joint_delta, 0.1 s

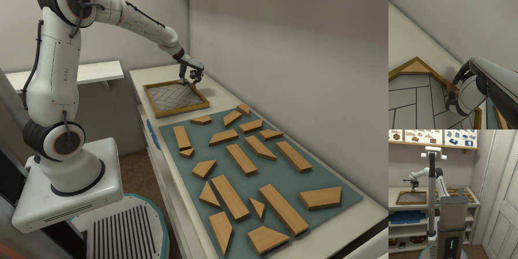R joints -36 23 93 -44 41 42, 643 364 900, 1 -1 -100, 99 10 1, 11, tips 24 43 155, 25 88 157, 9 64 89, -14 61 80, -31 60 72. Torso joints 404. Base. Camera 274 -530 1326, 31 73 -61, 92 -40 0

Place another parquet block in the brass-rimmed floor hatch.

R504501506507487504489t501512495i502488494m500500500r500500500l501500500 B500500500
